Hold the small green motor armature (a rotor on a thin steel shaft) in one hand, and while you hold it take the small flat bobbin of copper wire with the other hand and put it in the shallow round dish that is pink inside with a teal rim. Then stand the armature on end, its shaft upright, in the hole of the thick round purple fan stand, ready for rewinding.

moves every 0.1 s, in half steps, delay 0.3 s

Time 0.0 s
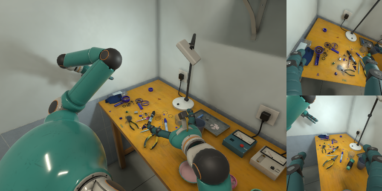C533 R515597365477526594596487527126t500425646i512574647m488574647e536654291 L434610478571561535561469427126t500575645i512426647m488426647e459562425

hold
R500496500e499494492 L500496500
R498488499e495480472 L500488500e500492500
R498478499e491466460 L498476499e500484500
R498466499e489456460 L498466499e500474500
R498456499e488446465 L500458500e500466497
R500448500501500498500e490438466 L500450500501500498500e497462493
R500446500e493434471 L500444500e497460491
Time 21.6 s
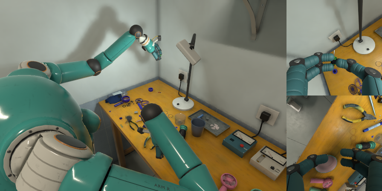C533 R510642374520595524526471592023t500479629i512520630m488520630e526602293 L517589510558571540508544411003t500512629i512492630m488492630e422589471

hold
hold
hold
hold
hold
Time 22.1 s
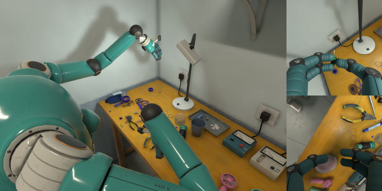C533 R510642374520595524526471592023t500479629i512520630m488520630e526602293 L517589510558571540508544411003t500512629i512492630m488492630e422589471

hold
hold
hold
hold
L499500499
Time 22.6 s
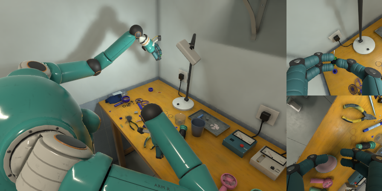C533 R510642374520595524526471592023t500479629i512520630m488520630e526602293 L517589510558571540508544411003t500512629i512492630m488492630e422589471

L497500494499500501500
L494500489496500501500
L491498480494502500500
L487500470493502501500
L484498462489504503500
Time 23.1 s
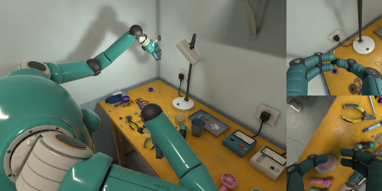C533 R510642374520595524526471592023t500479629i512520630m488520630e526602293 L517589509558571539508543410003t500512629i512492630m488492630e422589471

L480498452486504503500
L477500444484504504500
L473498437482504504500
L468496427479506504500
L464498417476508504500e484506504
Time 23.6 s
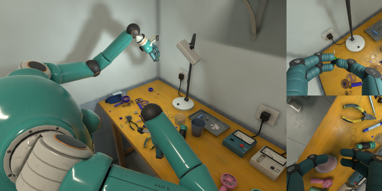C533 R510642374520595524526471592023t500479629i512520630m488520630e526602293 L512589499558576531504535406003t500512629i512492630m488492630e420592471

L461500411475508506500e470490516
L458498411473506507500e463478523
L458500408473506507500e461474526
L460500407473508507500e459470524
L460498407472508506500e465474519
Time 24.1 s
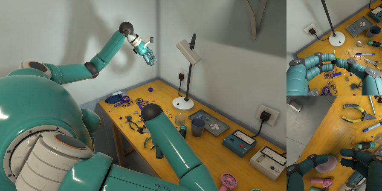C533 R510642374520595524526471592023t500479629i512520630m488520630e526602293 L503589477556582511498515401003t500512629i512492630m488492630e415592473

L458498408472508506500e469478514
L460502410472508506500e480494506
L462500413472508506500
L465502415475508506500
L467510423477506506500
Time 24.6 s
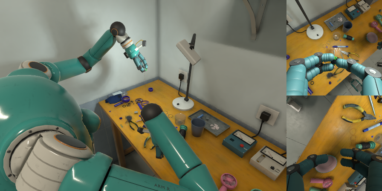C533 R510642374520595524526471592023t500479629i512520630m488520630e526602293 L492589451551585487490491401003t500512629i512492630m488492630e406586478

L470514428479506504500
L474518438480506503500
L477524446483504503500
L480530455486504503500
L486532463489504503500
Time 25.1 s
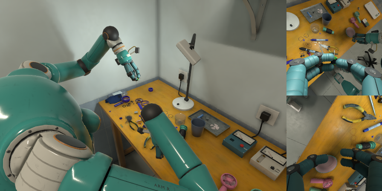C533 R510642374520595524526471592023t500479629i512520630m488520630e526602293 L483591430546582467485470406003t500512629i512492630m488492630e405593476

L490534473492502503500
L491534480494502503500
L494534486
L497532492
L497528497
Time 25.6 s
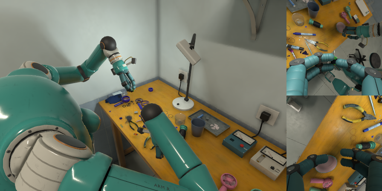C533 R510642374520595524526471592023t500479629i512520630m488520630e526602293 L478599419543579457484460410003t500512629i512492630m488492630e402601473

L499522499
L500516500
L500510500
hold
L500502500
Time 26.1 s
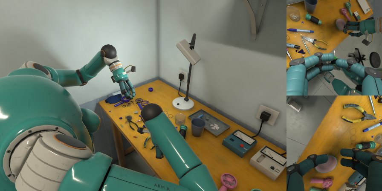C533 R510642374520595524526471592023t500479629i512520630m488520630e526602293 L478607418542579456483459410003t500512629i512492630m488492630e399605472

hold
hold
L499526513508498500500
L499552524517496500500t500493495i500503499m500504499
L497574534524494501500
L496584538528494503500
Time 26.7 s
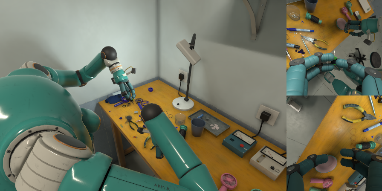C533 R510642374520595524526471592023t500479629i512520630m488520630e526602293 L478610419543580458484461409003t500512629i512492630m488492630e398606472

L496592541531494503500
L498592542533494501500
L496592544533494501500
L493590547531494503500
L486582557527494507500
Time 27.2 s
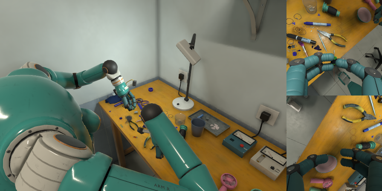C533 R510642374520595524526471592023t500479629i512520630m488520630e526602293 L477633430543589483490486402003t500511629i512491630m488492631e390610471

R497502503 L478568568521494513500
R483506523497500503500 L471552578514496517500
R468512544496500507500 L468540581509498520500
R452516563493500510500 L468530581506498520500
R444520571492500509500 L468526575506498520500
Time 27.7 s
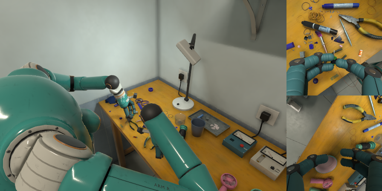C533 R509643376519595523526472592023t500479629i512520630m488520630e526603295 L473653447535594505495507400003t500511629i512491630m488492631e383611470

R441520574492500509500e484510599 L470524571504500518500
R444520571493500510500e487494593 L474524564504500518500
R448518570493500510500e481496582 L478524554503498517500
R452518563494500509500e471506575 L481526543500498517500
R455516557494500509500 L486524531493500516500
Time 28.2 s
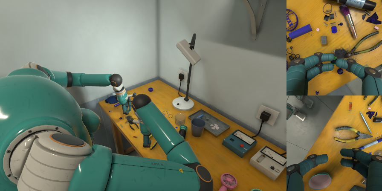C533 R494648395510598516528481594023t500479629i512520630m488520630e522606320 L464661467518598510494511401003t500511629i512491630m488492631e380606473

R459518553493500510500 L493526518490500513500
R464518548493500507500 L499520510490500510500
R468520544493500504500 L499516501492500509500
R472522537492500503500 L499512501494500509500
R476522533492500503500 L500510500494500506500
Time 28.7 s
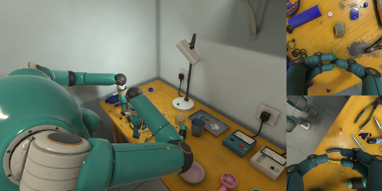C533 R483653410503600509530490595023t500479629i512520630m488520630e514608339 L461668475505600504493504400003t500511629i512491630m488492631e383606473

R482520527492500503500 L500510500496500504500
R487518521492500503500 L500512500
R493512513494500500500 L499514499
L500516497
L501514499
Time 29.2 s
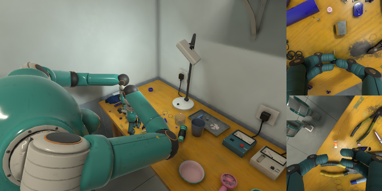C533 R477659418500600500530500595023t500479629i512520630m488520630e506608349 L461670475500600500493500400003t500511629i512491629m488492631e386607473

hold
hold
hold
hold
R503500503 Li500502501m500504499
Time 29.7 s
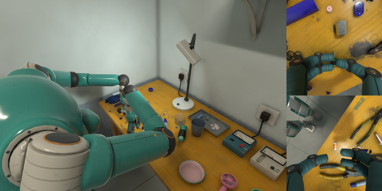C533 R476659418500600500530500595023t500479629i512520630m488520630e505608350 L461670475500600500493500400002t500511628i512492629m488492630e386607472

hold
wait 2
R500516503 Lt500497498i500501500m500502499
R499534504500498500500 Lt500501500i500501500m500501500
R497540503 Lt500502500i500499500m500499500
R497534503501498501500 Lt500503500i500497501m500497501
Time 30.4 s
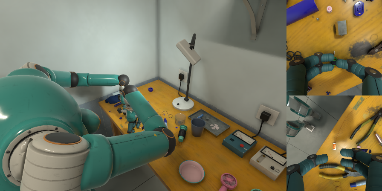C533 R477659419500600500530500595023t500479629i512520630m488520630e505608350 L461670475500600500493500400002t500511628i512492629m488492630e386607472

R499530501 L499512496t500504500i500495501m500496501
R500526500 L499508499t500505501i500493501m500493501
R500522500 L497510500500502500500t500505502i500492502m500492501
R499516501 L499512501i500491503m500492502
R499510501 L499512501500500500500t500504502i500491503m500492502
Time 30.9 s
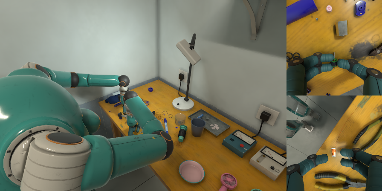C533 R476669419500600500528500596024t500479629i512520630m488520630e503612350 L461671475500600500493500400008t500515628i512490628m488490629e386608472

Lt500504503i500492504m500493503
Lt500505503i500492504
hold
Lt500497503i500499504m500500503
Lt500496502i500502503m500502502
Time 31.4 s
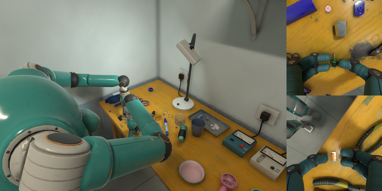C533 R476672419500600500528500596024t500479629i512520630m488520630e502612349 L461671475500600500493500400017t500518628i512484629m488483629e386608472

Li500503502m500503502
R501500501 Lt500496501i500504501m500504501
Li500504501m500504501
Lt500497501i500504501m500504501
Lt500502501i500504501m500500501
R501500501 Lt500501500i500499501
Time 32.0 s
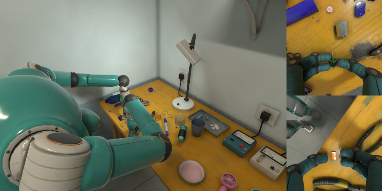C533 R476672419500600500528500596024t500479629i512520630m488520630e502613349 L461671475500600500493501400010t500514629i512487630m488486630e386608472

Lt500499499i500500499m500502499
Lt500498499
hold
Li500501501
Lt500498500
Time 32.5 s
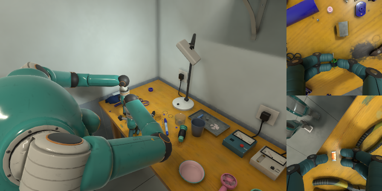C533 R476672419500600500528500596024t500479629i512520630m488520630e502612349 L461671475500600500493500400008t500513628i512489629m488487629e386608472

hold
hold
R500504500
R500506500
hold
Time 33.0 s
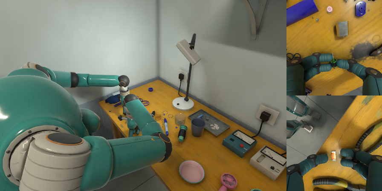C533 R476672419500600500528500596024t500479629i512520630m488520630e502612349 L461671475500600500493500400007t500513628i512489629m488488629e386608472

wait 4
R499502501
hold
hold
hold
Rt500505500i500495500m500495500
hold
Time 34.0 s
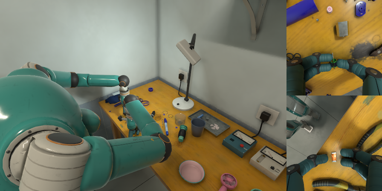C533 R476672419500600500528500596024t500479629i512520630m488520630e502613349 L461671475500600500493500400007t500513628i512489629m488488629e386608472

hold
Rt500503500i500495500m500495500
Rt500503500i500495500m500495500
hold
Rt500503500i500495500m500495500
Rt500503500i500495500m500495500
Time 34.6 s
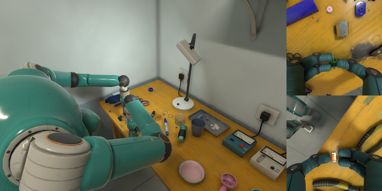C533 R476672419500600500528500596011t500485629i512513630m488513630e502613349 L461671475500600500493500400007t500513628i512489629m488488629e386608472

Rt500504500i500495500m500495500
Rt500504500i500495500m500495500
Rt500501498i500499499m500499499
Rt500503497i500498498m500498498
hold
Rt500505497i500496498m500496498
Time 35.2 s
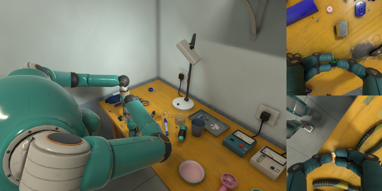C533 R476672419500600500528500596004t500487631i512508632m488508632e502613349 L461671475500600500493500400007t500513628i512489629m488488629e386608472

Rt500505498
hold
hold
Lt500496499i500503500m500504500
Lt500494498i500505499m500506499
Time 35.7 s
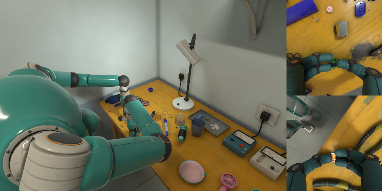C533 R476672419500600500528500596004t500487630i512508631m488508631e502613349 L461671475500600500493500400007t500513628i512489629m488488629e386608472

Lt500494497m500506498
Lt500494497i500505499
Lm500506498
hold
Rt500506497
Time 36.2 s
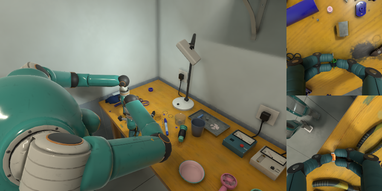C533 R476672419500600500528500596004t500487630i512508631m488508631e502613349 L461671475500600501493501400005t500512627i512490628m488488629e386608472

R500496500t500507496i500495498m500495498
R501494499500498500500
R500496492500486500500m500495497
R500500483500474500500i500495497
R498500479500468500500
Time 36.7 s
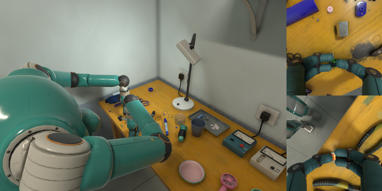C533 R476672419500600500528500596004t500488630i512508631m488508631e502613349 L461672476500600501493501400005t500511627i512490628m488488629e386608472

R498500479499466501500
R498500479499466501500
R498502479500466500500
R498502479500466500500
R501500479500470500500e520488489
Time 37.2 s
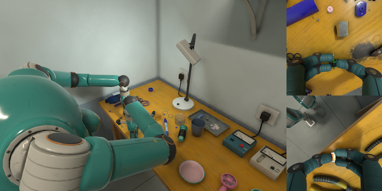C533 R475671414500600500500500600004t500488630i512508631m488508631e506612346 L461672476500600501493501400005t500511627i512490628m488488629e386608472

R503500477500482500500
R504502476
R507502476
R508500474
R505500474
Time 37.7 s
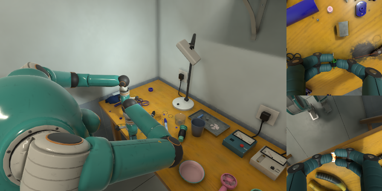C533 R475671408500600501479499598004t500488630i512509631m488509631e510610342 L461672475500600501493501400005t500511627i512490628m488488629e386608472

R507502473497500500500
R507502473
R508502472 L496512499
R508502472t500504497i500492495m500492495
R508502472
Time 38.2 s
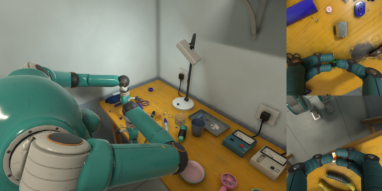C533 R477671402500600500478500598004t500489629i512510632m488510632e513611336 L461672475500600500493500400005t500512627i512491628m488489629e386608472

R505500477
R507500479
R505502477500500500500i500495497m500494497
R505502477
R505502477
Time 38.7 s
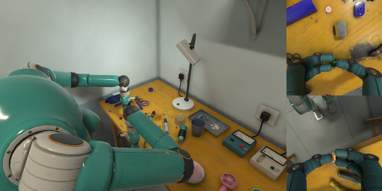C533 R478671394500600500478500598004t500487630i512508630m488508630e516611330 L461672475500600500493500400005t500512627i512491628m488489628e386608472

R505500480
R503500489
R500500497
hold
hold
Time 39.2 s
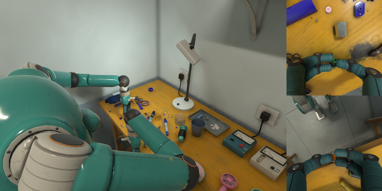C533 R480672389500600500478500598004t500487630i512508630m488508630e518612325 L461672475500600500493500400005t500512627i512491628m488489628e386608472

R504484499
R513464496
R531452488503500497500
R548448480507500496500
R565450471511500491500i500495498m500495498
R575454467514500489500
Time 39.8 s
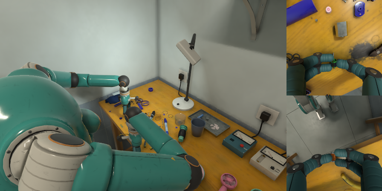C533 R483665387501600501478499598004t500487630i512508630m488508630e521608323 L461672475500600500493500400005t500512627i512491628m488489628e386608472

R579458465514500489500
R580464464511500491500
R580474464508500494500
R579484465503500497500
R575496470496500501500
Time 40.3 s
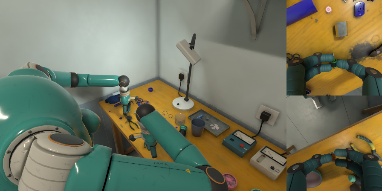C533 R503653379509599513478490597004t500487630i512508631m488508631e529598304 L461672475501600500493500400005t500512627i512491628m488489628e386608472

R570506474492500506500
R565512477490500507500
R559514477490500507500
R555514478490500507500
R549514481492500506500
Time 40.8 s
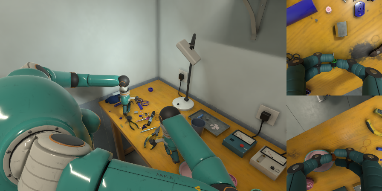C533 R522652370507599510478492597004t500487630i512508631m488508631e530591291 L461672475500600500493500400005t500512627i512491628m488489628e386608472

R544512484493500504500
R539510485493500504500
R534508488494500503500
R527506490494500503500
R515504493e501492501
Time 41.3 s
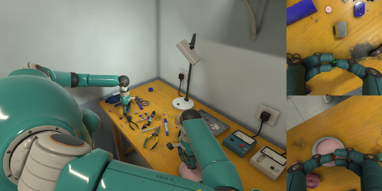C533 R535655365501600502478498598004t500487630i512508631m488508631e530589289 L461672475500600500493500400005t500512627i512491628m488489628e386608472

Re503492500
R501500501t500507495
hold
hold
hold
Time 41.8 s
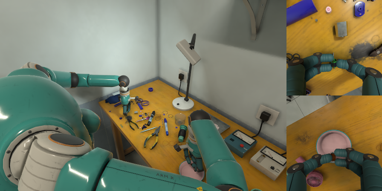C533 R539656363500600500478500598004t500487630i512508631m488508631e531588290 L461672475500600500493500400005t500512627i512491628m488489628e386608472

R499522501
R499544501
R499550499
R499544499
R499538501
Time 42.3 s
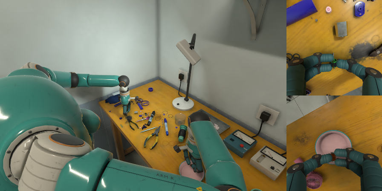C533 R539660363500600500478500598004t500487630i512508631m488508631e530590290 L461672475500600500493500400005t500512627i512491628m488489628e386608472

R499534501
R500528500
R500520500
R500510503
hold
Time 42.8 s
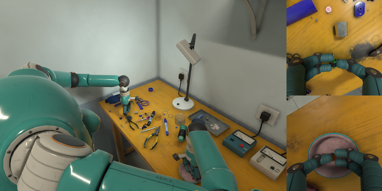C533 R538670363500600500478500598004t500487630i512508631m488508631e529595291 L461672475500600500493500400005t500512627i512491628m488489628e386608472

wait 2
Rt500504498i500498499m500498499
Rt500500501i500499500m500499500
Rt500498500i500502500m500502500
Rt500497500i500503500m500503500
Rt500495500i500505500m500505500
R500502500t500494500i500508500m500507500
Rt500494500i500509500
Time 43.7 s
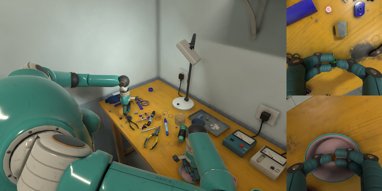C533 R538671363500600500478500598006t500486630i512509631m488509631e529596291 L461672475500600500493500400005t500512627i512491628m488489628e386608472

Ri500509501
Rt500494501i500509501m500504500
Ri500509502m500504500
Rt500494502i500509503
Rt500494502i500509503m500504501
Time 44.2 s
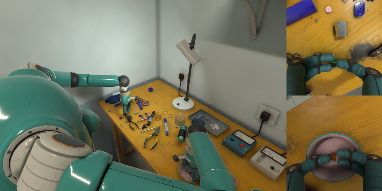C533 R539671363500600500478500598013t500484628i512513628m488514630e529596291 L461672475500600500493500400005t500512627i512491628m488489628e386608472

Rt500493502i500509503
Rt500493503m500504502
Rt500492503i500510504
R499496499
R499478499t500492504m500505502
R499460496t500493503i500509503
R494442492501500499500t500498501i500503501m500501500
R491440486506500494500t500505499i500495499m500498499
R489448480508500489500t500507498i500493498m500497499
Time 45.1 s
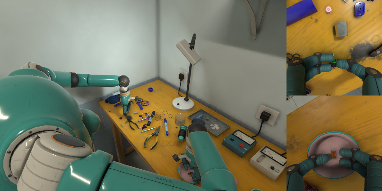C533 R538668362500600500478500598025t500477631i512522632m488518631e529593290 L461672475500600500493500400005t500512627i512491628m488489628e386608472

R487456479510500484500
R487460479511500483500
R489462480510500484500i500498499
R489466480507500487500
R490470482506500489500
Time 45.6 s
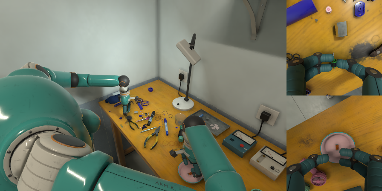C533 R536653358510599507478496597018t500482630i512517631m488517631e529585279 L461672475500600500493500400005t500512627i512491628m488489628e386608472

R493474485506500491500
R493482490504500493500
R496492496
hold
hold
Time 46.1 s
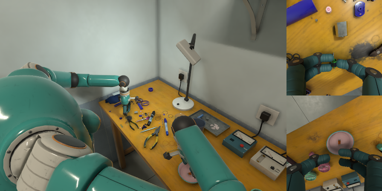C533 R533645353521597513477491597016t500483629i512516631m488516631e527580271 L461672475500600500493500400005t500512627i512491628m488489628e386608472

Lt500495498m500504499
L496510499t500498500i500501500m500502500
Lt500501500i500499500m500499500
Lt500502500i500498500m500498500
Lt500504500i500496500m500496500
hold
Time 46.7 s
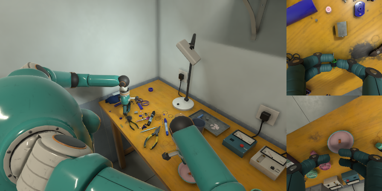C533 R533644353522597514477491597016t500483629i512516631m488517631e527580271 L461672475500600500493500400006t500512627i512491628m488489628e386608472

L496508501
Li500497502m500497502
L497506500t500503502i500497502m500497502
L496492501
L496476501i500496502m500496502
